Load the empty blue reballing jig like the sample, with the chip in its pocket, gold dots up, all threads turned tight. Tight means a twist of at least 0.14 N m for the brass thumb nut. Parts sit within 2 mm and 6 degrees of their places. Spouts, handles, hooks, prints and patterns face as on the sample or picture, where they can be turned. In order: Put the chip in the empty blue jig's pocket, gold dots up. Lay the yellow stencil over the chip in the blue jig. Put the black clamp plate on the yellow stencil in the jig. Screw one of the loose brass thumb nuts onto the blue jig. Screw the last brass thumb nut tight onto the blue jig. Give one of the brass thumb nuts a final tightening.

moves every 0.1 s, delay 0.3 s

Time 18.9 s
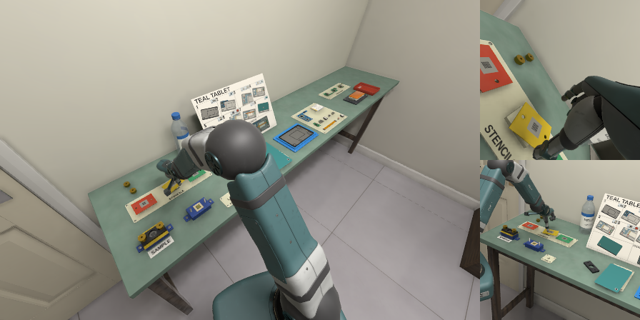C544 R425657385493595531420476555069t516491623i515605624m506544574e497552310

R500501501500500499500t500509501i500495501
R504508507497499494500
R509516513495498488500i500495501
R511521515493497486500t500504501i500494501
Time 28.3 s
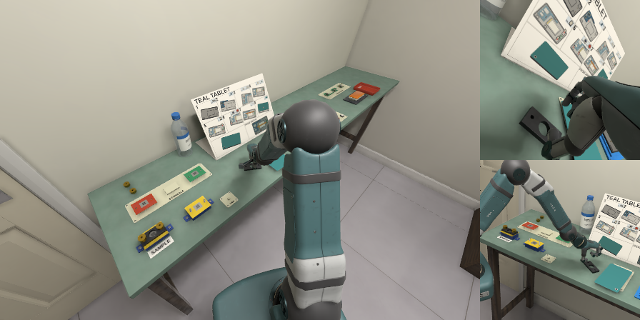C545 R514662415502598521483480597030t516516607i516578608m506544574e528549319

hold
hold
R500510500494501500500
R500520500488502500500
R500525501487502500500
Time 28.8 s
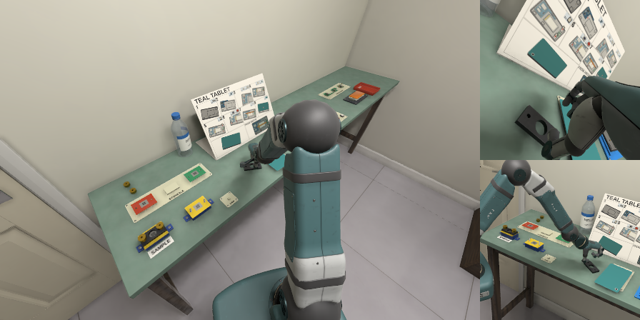C544 R515662415502598521484480597030t516516607i516578608m506544574e528549320

R500523500488502500500
R500518500493501500500
R500513500
R500507500
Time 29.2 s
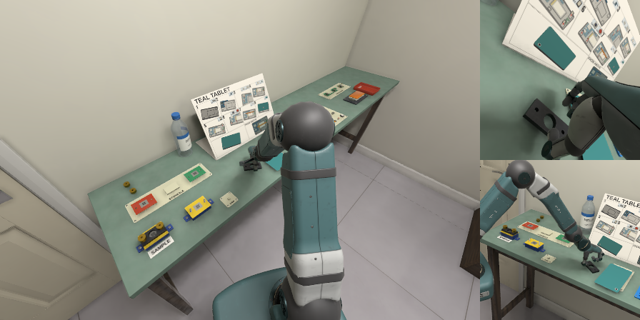C544 R515670414502600506486495599030t516516607i516578608m506544574e528554326

R500502500500500500500
hold
Rt500499500
Rt501506500i501495500
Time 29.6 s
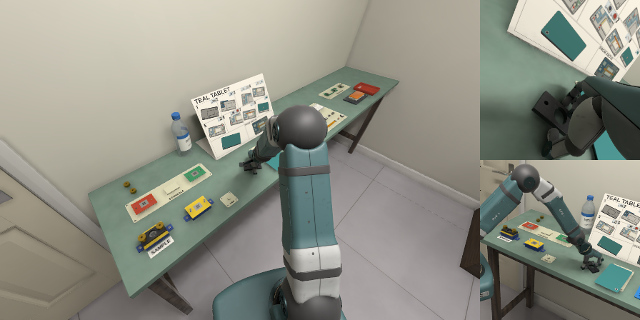C544 R515674414502600501486499599030t516516607i516578608m506544574e528556328

Rt501504499
Rt501505500i501495500
Rt500503500i500495500
Rt500503500i500495500
Rt500498500i500499500
Rt500501499i500498499m500500499
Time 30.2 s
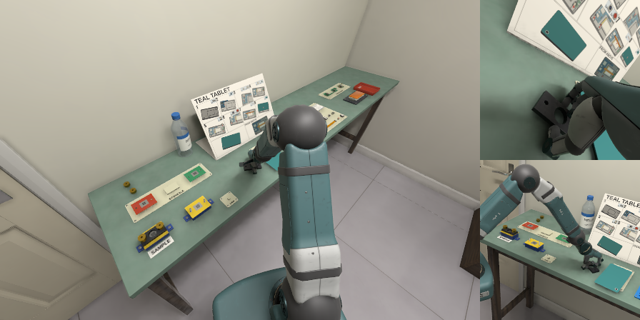C544 R515675414502600501486499599023t517520607i517574607m506544574e528556328

Rt500505498i501495498m500500497
Rt500508498i501493497
Ri501493498m500500497
Rt501508498i501491498m500500497
Rm500500497
Rm500500497
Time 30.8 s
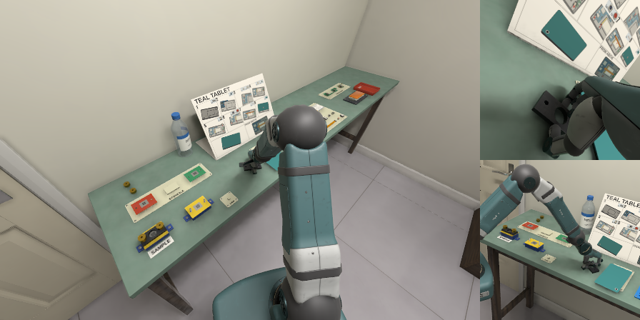C544 R515675414502600501486499599021t516521606i517572607m506544571e528556328

R500499500t500509498m500500497
R500494500
R500488500m500500497
R500478500502500500500
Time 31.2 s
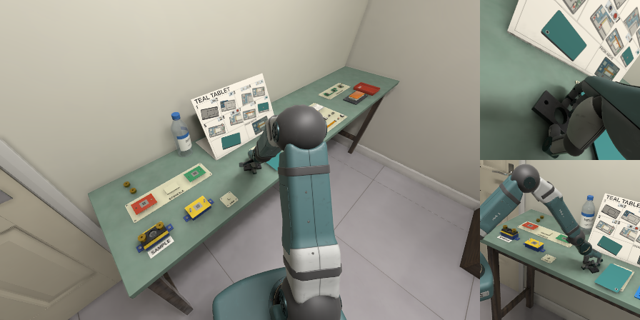C544 R515675414502600501486499599021t517521606i517571607m506544567e528556328

R499470498503500500500
R491469490504498500500m500501498
R481474480505495500500
R472483471505492500500
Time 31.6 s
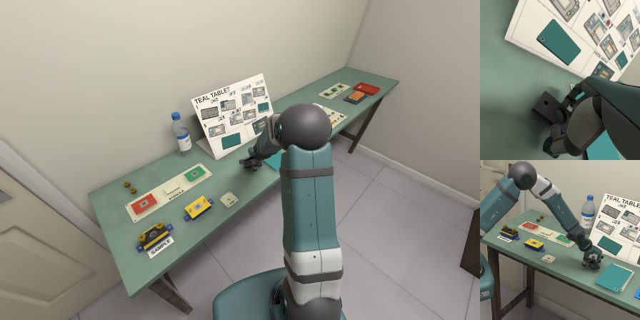C544 R515666414502600504486497599021t516521607i517571608m506544565e528551323

R467492465505491500500
R465496464505490500500
R464497463504490500500
R463497463503490501500
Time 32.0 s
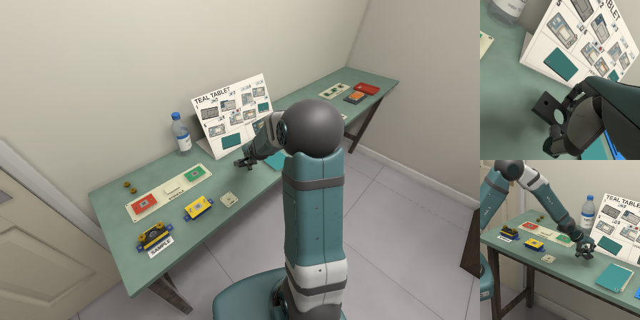C544 R504658403501599512476489596021t516521607i517571608m506545563e526544312

R462497463502490501500
R462497462500490501500
R463497462498490501500
R463497463497490500500
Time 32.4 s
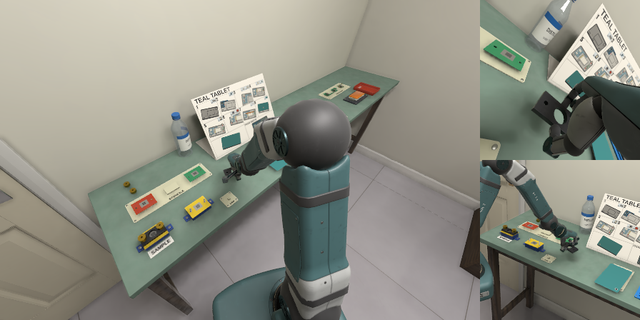C544 R489657388498598517462483591021t516521607i517571608m506545563e523540303

R462497463495489499500
R462496463493489498500
R463497462492490498500
R464499464493491498500
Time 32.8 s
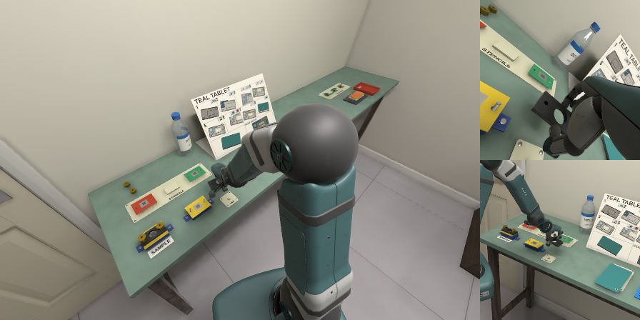C544 R474656372496599513448487585021t516521607i517571608m506545563e520538295

R467503468493491498500
R478511479495494498500
R489517490
R496513496
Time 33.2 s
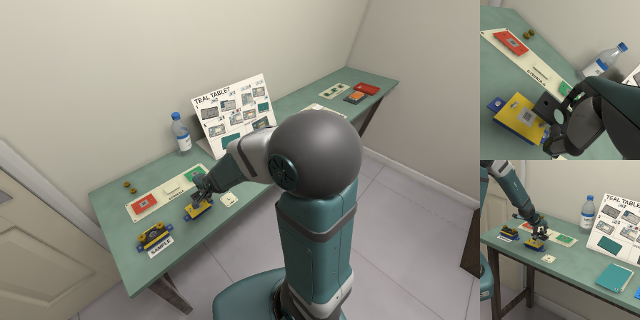C544 R460655357499600503437497577021t516521607i517571608m506545563e518537291

hold
R499500499
hold
hold
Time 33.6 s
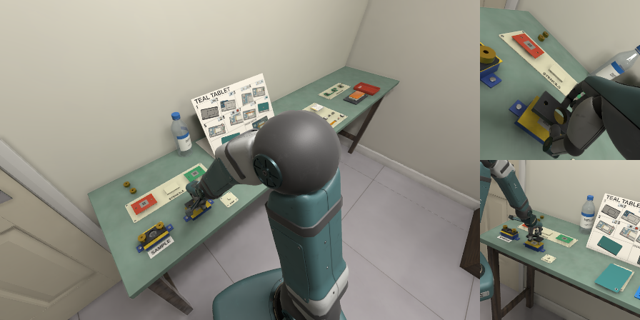C544 R458660354500600501435499576021t516521607i517571608m506545563e515538293

hold
R500501500
R500502500
R500502500
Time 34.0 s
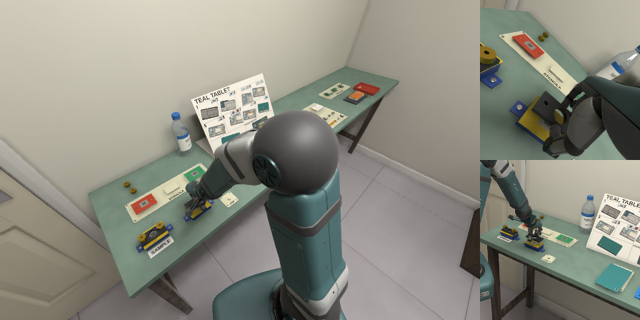C544 R458660354499600501435499576021t516521607i517571608m506545563e515539293

R500502499
R500504500
R500506500
R500508500
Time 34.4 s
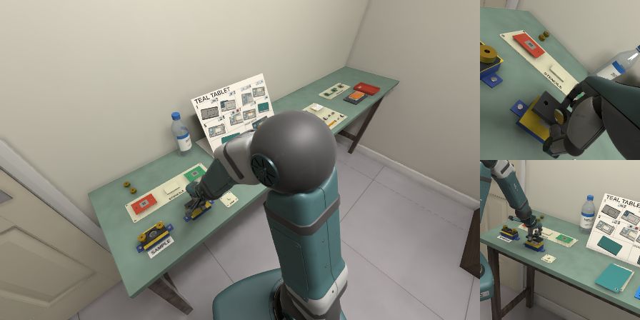C544 R458661354499600501435499576021t516521607i517571608m506545563e514539294

R500510499
R500510500
R500510500
R501506500
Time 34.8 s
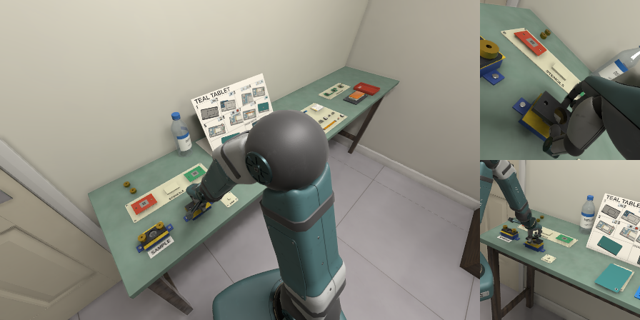C544 R458665354499600501435499576021t516521607i517571608m506545563e512540296

hold
hold
hold
Rt501506498i501493498
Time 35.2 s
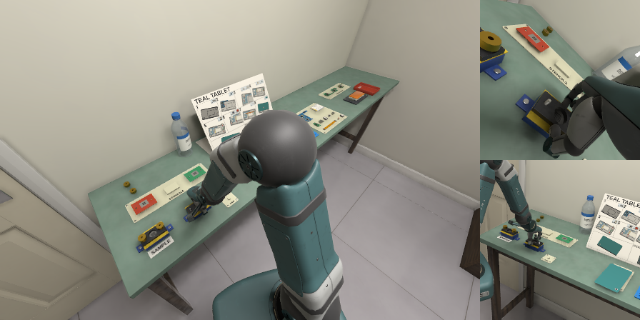C544 R458667354499600501435499576021t516521607i517571608m506545563e511541298

Rt500502499i500498499
Rt500499500i500501500
Rt499497500i500503500
Rt498495501i500505500
Rt497494501i499506500m500499505
